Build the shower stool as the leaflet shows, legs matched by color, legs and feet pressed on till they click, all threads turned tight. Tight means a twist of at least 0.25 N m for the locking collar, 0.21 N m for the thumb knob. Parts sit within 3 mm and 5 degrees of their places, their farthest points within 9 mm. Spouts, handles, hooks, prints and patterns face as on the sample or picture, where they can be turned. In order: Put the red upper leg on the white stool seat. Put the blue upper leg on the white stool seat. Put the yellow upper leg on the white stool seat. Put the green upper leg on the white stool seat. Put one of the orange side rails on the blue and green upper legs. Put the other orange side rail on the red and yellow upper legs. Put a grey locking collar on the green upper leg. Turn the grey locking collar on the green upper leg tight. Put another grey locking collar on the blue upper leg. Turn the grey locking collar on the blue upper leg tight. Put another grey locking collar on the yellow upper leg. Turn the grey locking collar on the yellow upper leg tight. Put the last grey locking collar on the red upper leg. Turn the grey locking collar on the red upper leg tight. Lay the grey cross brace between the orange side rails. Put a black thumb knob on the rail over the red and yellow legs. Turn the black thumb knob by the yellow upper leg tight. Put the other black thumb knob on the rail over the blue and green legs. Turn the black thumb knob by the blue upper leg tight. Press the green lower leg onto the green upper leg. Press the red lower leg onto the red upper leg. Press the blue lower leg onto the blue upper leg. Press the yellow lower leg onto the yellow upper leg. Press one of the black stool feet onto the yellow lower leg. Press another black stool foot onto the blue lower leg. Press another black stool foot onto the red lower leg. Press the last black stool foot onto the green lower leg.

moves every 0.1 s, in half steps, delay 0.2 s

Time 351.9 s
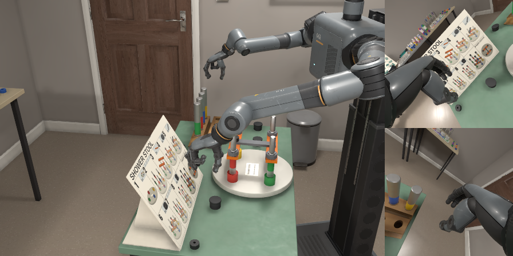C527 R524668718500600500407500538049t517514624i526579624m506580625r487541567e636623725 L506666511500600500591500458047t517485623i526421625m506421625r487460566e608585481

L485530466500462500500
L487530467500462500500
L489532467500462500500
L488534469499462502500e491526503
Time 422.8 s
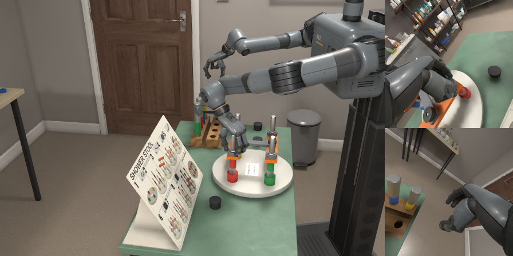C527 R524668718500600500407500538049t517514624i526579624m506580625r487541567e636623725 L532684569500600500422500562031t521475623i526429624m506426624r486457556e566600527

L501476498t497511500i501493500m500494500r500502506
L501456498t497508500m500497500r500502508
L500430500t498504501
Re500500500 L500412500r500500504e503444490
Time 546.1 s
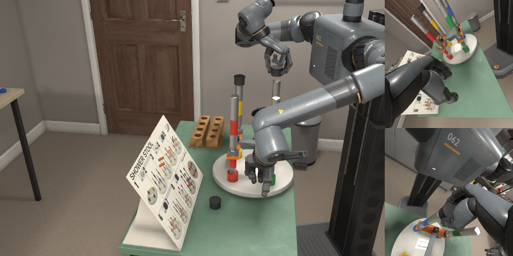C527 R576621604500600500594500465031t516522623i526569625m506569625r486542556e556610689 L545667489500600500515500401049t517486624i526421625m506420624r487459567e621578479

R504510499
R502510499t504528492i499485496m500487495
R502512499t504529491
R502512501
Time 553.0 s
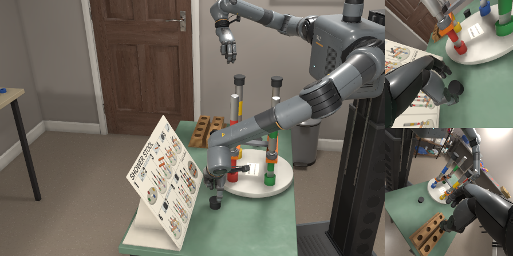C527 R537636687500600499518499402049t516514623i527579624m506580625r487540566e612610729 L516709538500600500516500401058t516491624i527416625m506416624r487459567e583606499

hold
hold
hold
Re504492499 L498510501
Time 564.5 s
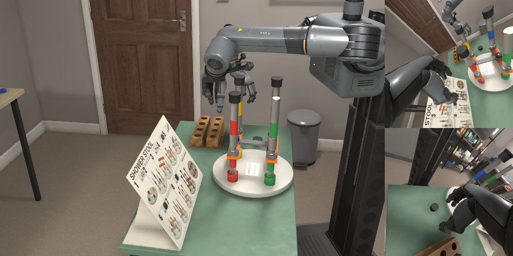C527 R557676664500600500561500421057t516510623i527584625m506584625r487540566e614622725 L516627540501600501516501401049t517486623i527420625m506420624r487460567e599566490

R538584451500466500500 L514564414
R536580457500472500500 L535560419
R529572465499480502500 L551558423
R522558477499488502500 L563556431
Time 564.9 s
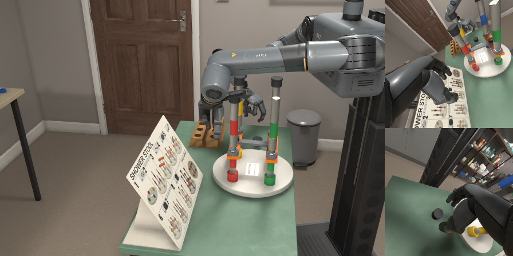C527 R565695653500600500580500440057t516510623i527584625m506584625r487540566e610632720 L514641521500600500515500401049t517486623i527420625m506420624r487460567e599572488

R512542487500494500500 L570552436e549506475
R506522495 L571552438500502500500e550504480
L571552440e545506482
L566550441
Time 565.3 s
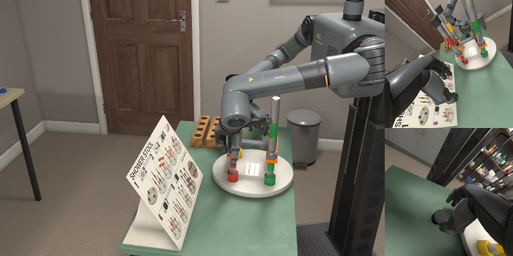C527 R570708647500600500586500449057t516510623i527584625m506584625r487540566e609638715 L527653505500600500516500401049t517486623i527420625m506420624r487460567e609575483

L560542447
L546534460
L531524474
L514512488
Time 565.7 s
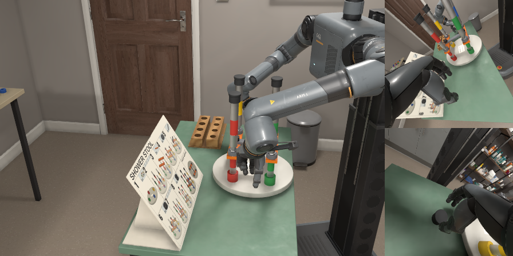C527 R570709647500600500586500449057t516510623i527584625m506584625r487540566e609639715 L541664493500600500515500401049t517486623i527420625m506420624r487460567e619577479

hold
hold
R500502500
R496512501
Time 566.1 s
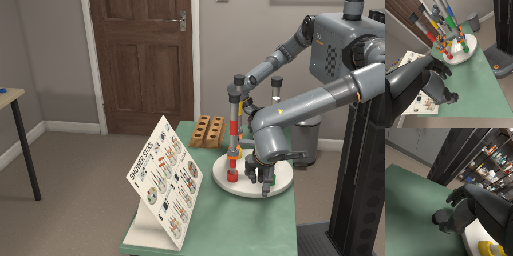C527 R570709647500600500586500449057t516510623i527584625m506584625r487540566e609638715 L545667489500600500515500401049t517486623i527420625m506420624r487460567e621578479

R491524503
R493532502 L500500500
R498534499
R500530500
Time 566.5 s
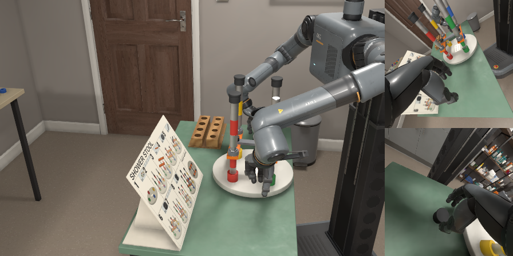C527 R569711648500600500586500449057t516510623i527584625m506584625r487540566e608639714 L545667489500600500515500401049t517486623i527420625m506420624r487460567e621578479

R501526502
R502522501
R500516500
R500508500
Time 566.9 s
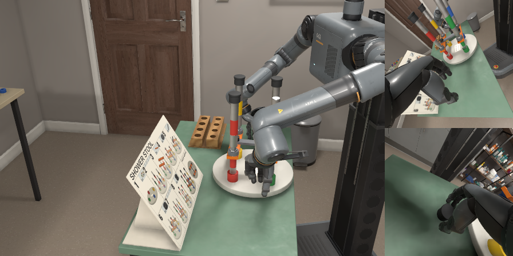C527 R569718648500600500586500449057t516510623i527584625m506584625r487540566e608642712 L545667489500600500515500401049t517486623i527420625m506420624r487460567e621578479

R500504500
hold
hold
Rt500504500i500498500m500497500
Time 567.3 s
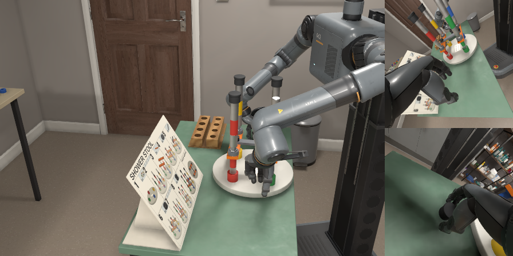C527 R569721648500600500586500449057t516510623i527584625m506584625r487540566e608643711 L545667489500600500515500401049t517486623i527420625m506420624r487460567e621578479

Rt500510500i499493500m500491500
Rt500513500i499489500m500488500
Rt500511500i499488500m500488500
Rt500509500i499489500m500494500
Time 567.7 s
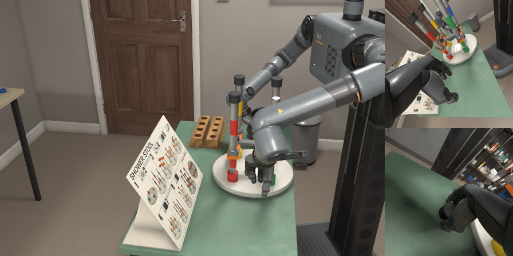C527 R569721648500600500586500449046t516516623i527579625m506578625r487540566e608643711 L545667489500600500515500401049t517486623i527420625m506420624r487460567e621578479

Rt500498500i500498500m500499500
Rt502515496i499492498m500492497r500500499
Rt504532489i499484495m500484494r500500497
R500496500t506544481i498478492m500479491
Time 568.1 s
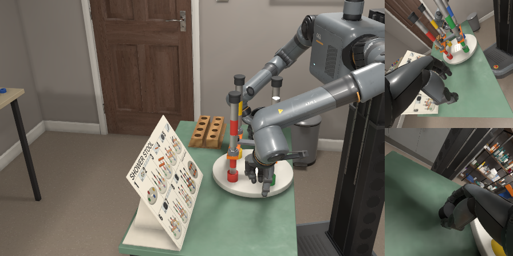C527 R569720648500600500586500449035t516520624i526572625m506571625r487540566e608643711 L545667489500600500515500401049t517486623i527420625m506420624r487460567e621578479

R500474500t505542482r500500497
R500448500t505543481i498475492m500478490r500500497
R500422500500502500500t506541482i498476492m500478491r500500497
R501404498t506538485i498478494m500480492r500500497
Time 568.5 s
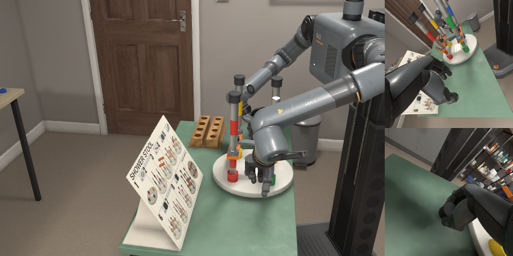C527 R569717648500600500586500449030t516524623i526571625m506570624r487540563e608642712 L545667489500600500515500401049t517486623i527420625m506420624r487460567e621578479

R499394498500504500500t506534487i498480494m500482493r500500497
R497390497500506500500t505532489i498481495m500483494e500468521
R495388494498508499500t504530490i499483495m500484494r500501498
R496388493499510498500t504528491i499483496m500485495
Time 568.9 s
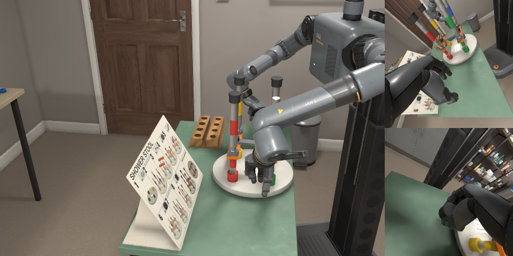C527 R569696647499600500585501447031t516523623i526571625m506570624r487541559e608635717 L545667489500600500515500401049t517486623i527420625m506420624r487460567e621578479

R494390492501512498500t503527492i499484496m500486495r500501499
R490390491500512500500t503526492r500501499
R489390488500510500500t503525492i499485496m500487495r500501499
R488390486501510498500t503525493m500487496
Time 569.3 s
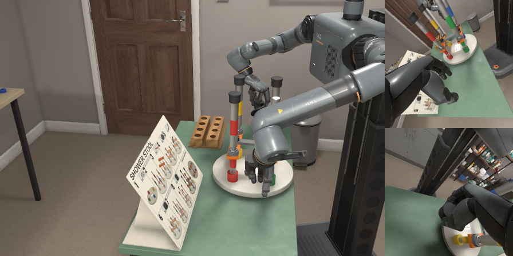C527 R568671646499600500580501440031t516523623i526571625m506570625r487542557e607628721 L545667489500600500515500401049t517486623i527420625m506420624r487460567e621578479

R483390480499512498500t503527492e455452505
R480390477498512499500t503529491i499484496m500485495e449446503
R477392474498510499500e444462491
R472394468498510499500
